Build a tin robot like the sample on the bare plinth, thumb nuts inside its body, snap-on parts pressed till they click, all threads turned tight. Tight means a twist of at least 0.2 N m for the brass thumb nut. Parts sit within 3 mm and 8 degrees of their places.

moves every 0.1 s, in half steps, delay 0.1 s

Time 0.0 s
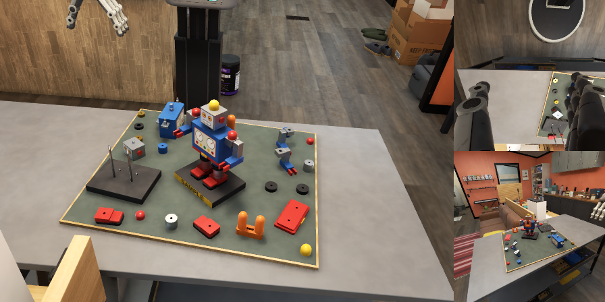C537 R396613571500600500599500489152t500408676i530590678m500590678r470590678e447480627

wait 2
R500498500e503504503
Re506508507
Re508514508
Re508518510
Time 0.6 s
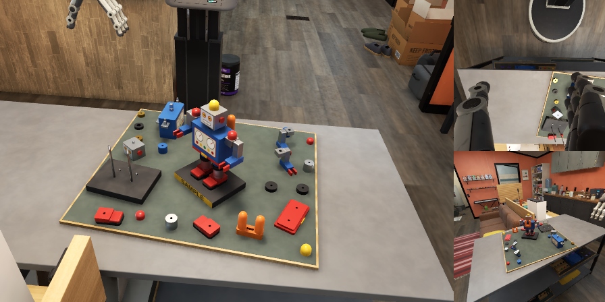C537 R396613571500600500599500489152t500408676i530590678m500590678r470590678e448481627

Re509522514
Re512524516
Re514528515
R500498500e514530515
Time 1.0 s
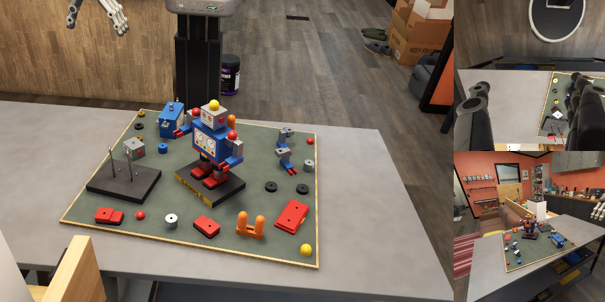C537 R396613571500600500599500489152t500408676i530590678m500590678r470590678e450486630

Re512532516
Re512532516
Re511534514
Re511534514
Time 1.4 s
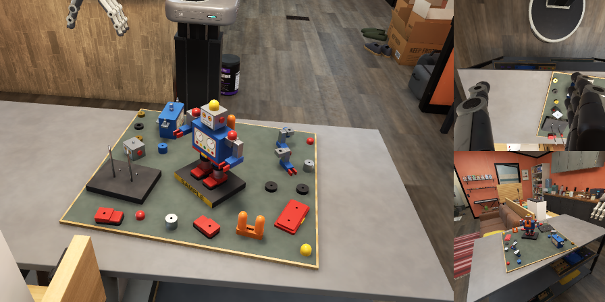C537 R396613571500600500599500489152t500408676i530590678m500590678r470590678e453492634

Re511534514
Re509536512
R500500500e508532510
R500502500e506528509
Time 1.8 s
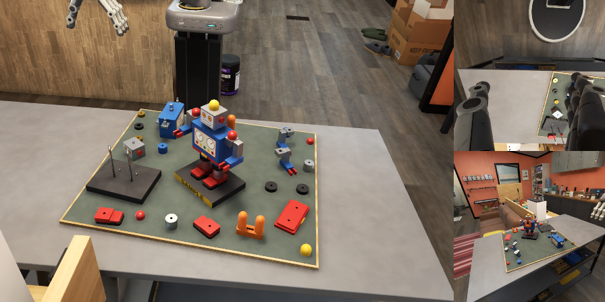C537 R396613571500600500599500489152t500408676i530590678m500590678r470590678e455500637

Re506524507
Re505520505
hold
R500502500e500508502
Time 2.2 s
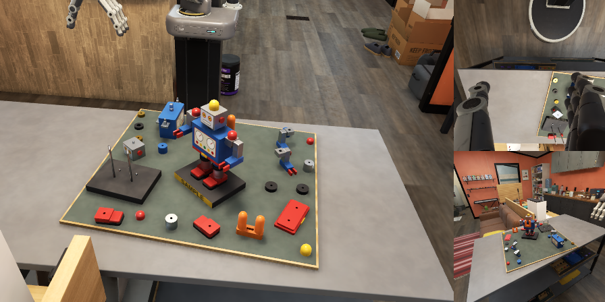C537 R396613571500600500599500489152t500408676i530590678m500590678r470590678e457505639

hold
hold
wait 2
B500500501
B500500506
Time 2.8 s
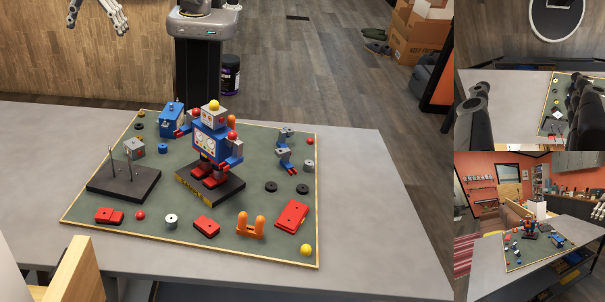C537 R396613571500600500599500489152t500408676i530590678m500590678r470590678e457506639

B500500517
B500500529
R502500500 B500500539
R502500500 B500500548
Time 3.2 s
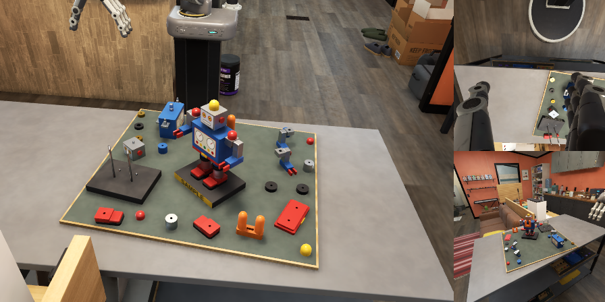C537 R401613567500600500600500494152t500408676i530590678m500590678r470590678e459506638

R502500500 B500500556
B500500564
R502500500 B500500570
B500500574
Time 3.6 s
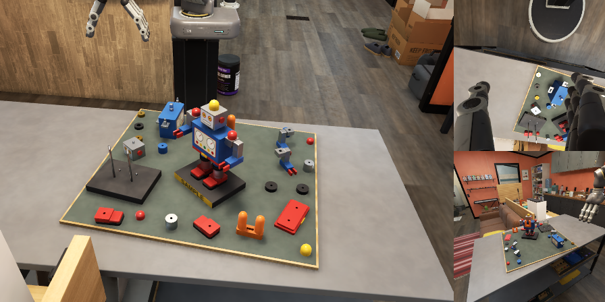C537 R421613556500600500599500511152t500408676i530590678m500590678r470590678e465506636

B500500576
B500500577
R500500500 B500500577
B500500574
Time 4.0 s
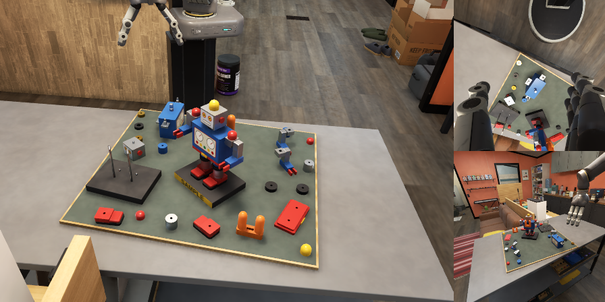C537 R449613547500600500594500534152t500408676i530590678m500590678r470590678e474506635

B500500570
B500500565
B500500558
B500500549
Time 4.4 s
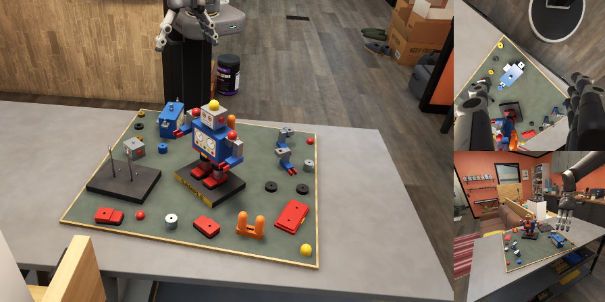C537 R478613544500600500585500553152t500408676i530590678m500590678r470590678e483506636

B500500540
R498500499 B500500530
B500500519
R497500501 B501500508
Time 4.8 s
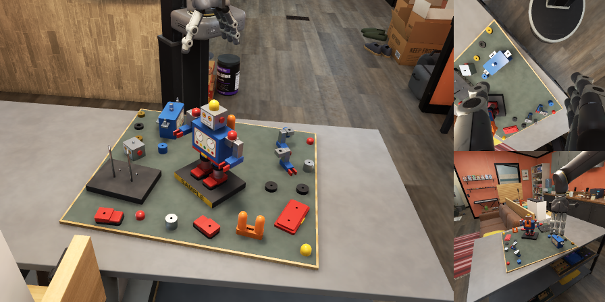C537 R494613546500600500577500564152t500408676i530590678m500590678r470590678e488506637

R497500501 B507500501
R498500499 B520500499
B535500500
B547500500
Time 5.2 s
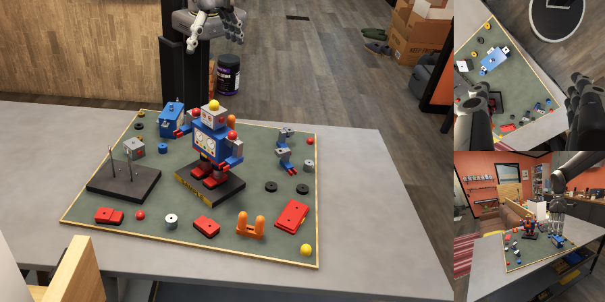C537 R498613544500600500576500565152t500408676i530590678m500590678r470590678e491506634

B554500500
B556500500
B554500500
B548500500
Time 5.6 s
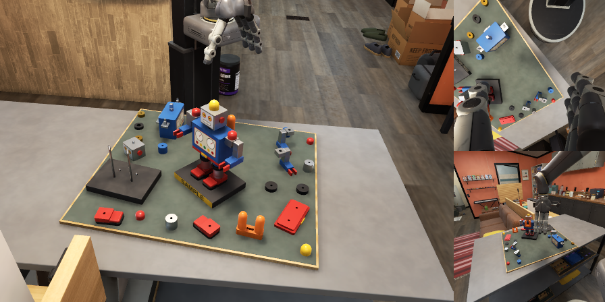C537 R513613526500600500576500565152t500408676i530590678m500590678r470590678e505506617

B537500500
B522500500
B509500499
B502500493
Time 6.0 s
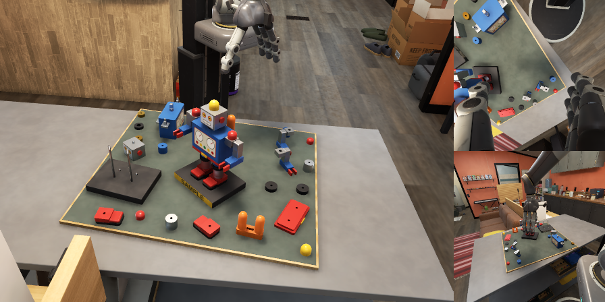C537 R524613513500600500576500565152t500408676i530590678m500590678r470590678e516507604

B502500482
B505500469
R499502497 B507500458
R498500499 B508500449
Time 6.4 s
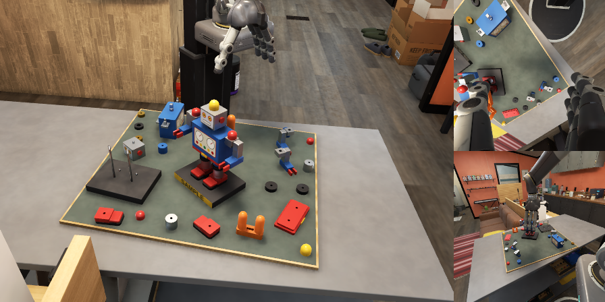C537 R518613511500600500579500561152t500408676i530590678m500590678r470590678e515506603

B509499441
R497500501 B510499433
B512499428
R498500499 B513499425
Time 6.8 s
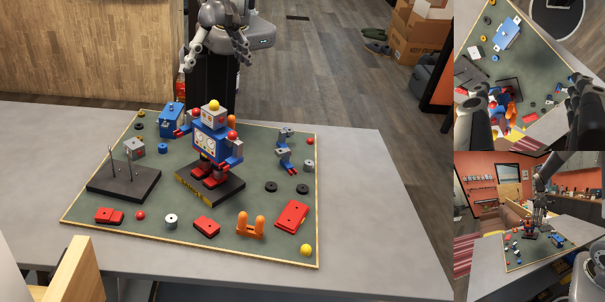C537 R497613508500600500589500546152t500408676i530590678m500590678r470590678e510506598

B512499424
B512499424
B512499426
B512499430
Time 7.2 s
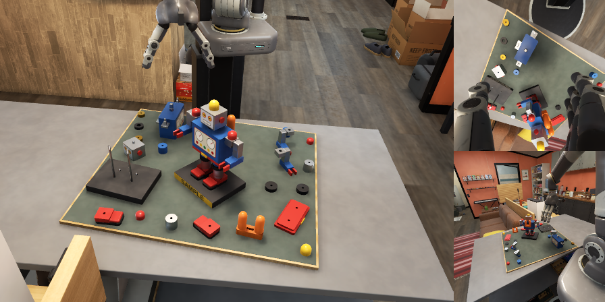C537 R469613508500600500597500524152t500408676i530590678m500590678r470590678e503507593

B511499436
B509499443
B508499451
B506499461
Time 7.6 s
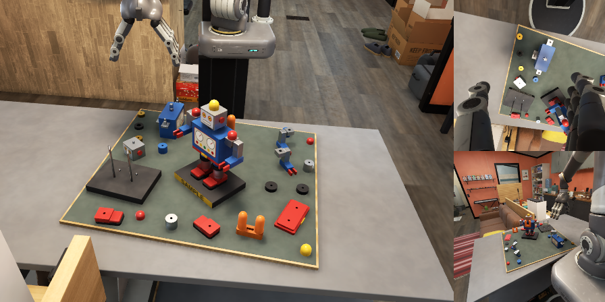C537 R445613513500600500600500504152t500408676i530590678m500590678r470590678e496507590

R502500500 B504500473
R504500499 B503500484
hold
R502500498
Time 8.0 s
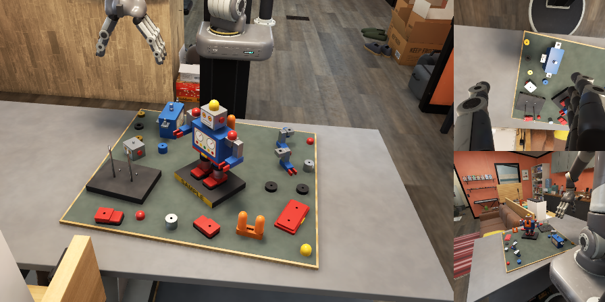C537 R435613518500600500600500495152t500408676i530590678m500590678r470590678e492506589

hold
hold
hold
hold
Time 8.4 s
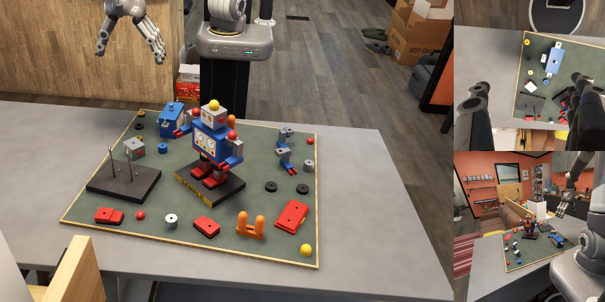C537 R435613517500600500600500495152t500408676i530590678m500590678r470590678e492506589

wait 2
Ri500502499r500502499
Ri500511495r500511495
Ri500517491r500517491
Ri500523487r500523487
Ri500521487r500521487
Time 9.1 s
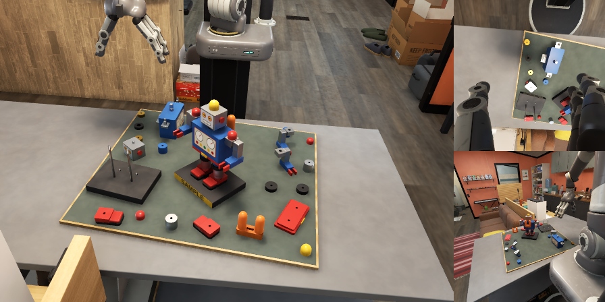C537 R435613517500600500600500495152t500408676i530602672m500590678r470602672e492506589

Ri500518487r500518487
Ri500511491r500511491
hold
hold
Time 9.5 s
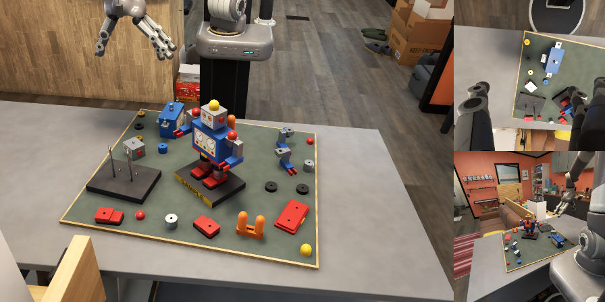C537 R435613517500600500600500495152t500407676i530623658m500590678r470623658e492506589

R504504489500510500500t500509500m500492500
R508508474500524500500t500512500m500488500
R514514451502542500500t500511500m500489500
R521520432502560500500t500509499m500490499
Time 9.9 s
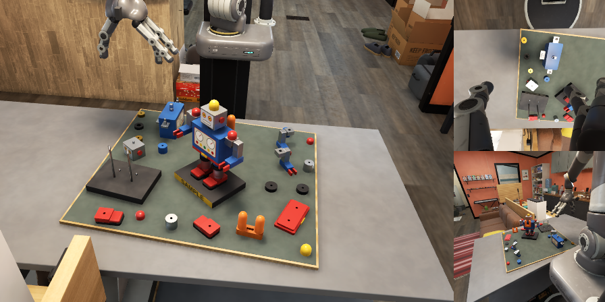C537 R437614513500600500598500482140t500417677i530625657m500580679r470625657e492507587

R527526416502572500500t500508499m500489499
R530528410502578498500t500507500m500489500
R531530406502584498500t500507500m500488500
R532532401502588498500t500507500m500488500
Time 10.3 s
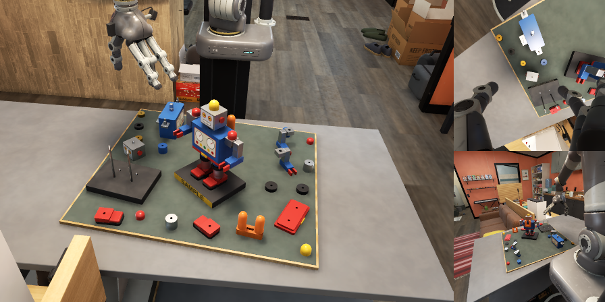C537 R443620495502600502573500432119t500425676i530625657m500568678r470625657e489512573

R534532399500590498500t500507500m500488500
R532532399500590498500t500508499m500488500
R532530399497590496500t500508499m500495500
R534532399497590496500t500509500m500495500
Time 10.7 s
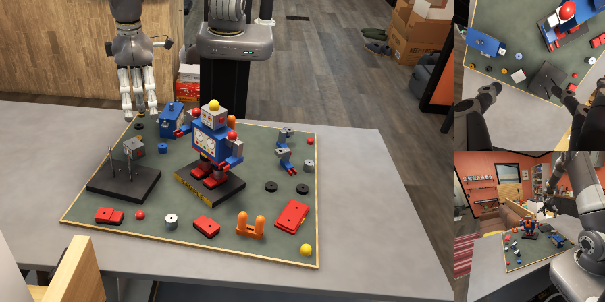C537 R450627473505600502512501401096t500434676i530625657m500553678r470625657e489522555

R536534403498590498500t500509500m500497500
R541538406496590499500t500510500
R548544413494588499500t500501500m500498500
R556550420494586499500m500499500
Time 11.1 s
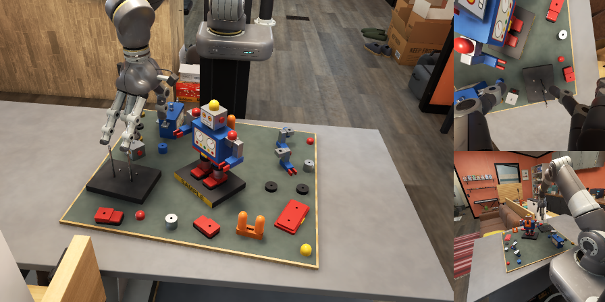C537 R458635451506600497445501416083t500443676i530625657m500550678r470625657e493535540

R563554427494586499500t500504500
R566556432494584499500t500505500
R566558434494582499500
R566560434494582499500t500503500m500494500
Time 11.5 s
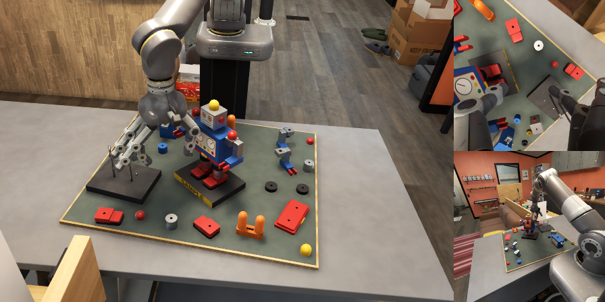C537 R472647436503600492406500467081t500446676i530625657m500550678r470625657e504546530

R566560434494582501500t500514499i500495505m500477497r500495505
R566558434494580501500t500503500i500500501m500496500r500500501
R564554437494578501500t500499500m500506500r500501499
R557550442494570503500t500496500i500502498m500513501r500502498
